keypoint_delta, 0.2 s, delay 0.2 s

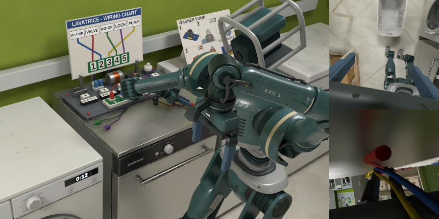R 193 1062 1790, 86 49 15, -17 0 99, 19. L 155 605 805, 0 100 0, -49 0 87, 110. Base. Camera 1081, 4 53 85, 100 -8 0

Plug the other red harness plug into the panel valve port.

R504475499487517521492518483 L500500500 B500500500
